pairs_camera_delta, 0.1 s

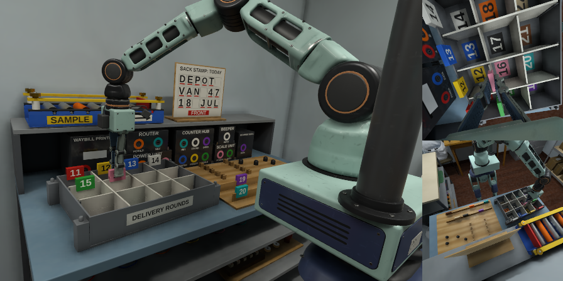R -277 85 793, -9 97 23, 67 23 -71, 11. Base. Camera 1171, 9 -97 -23

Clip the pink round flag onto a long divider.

position x=-1 y=+15 z=+3 rotation rx=-0.1 ry=+0.0 rz=-0.1 grip=-11
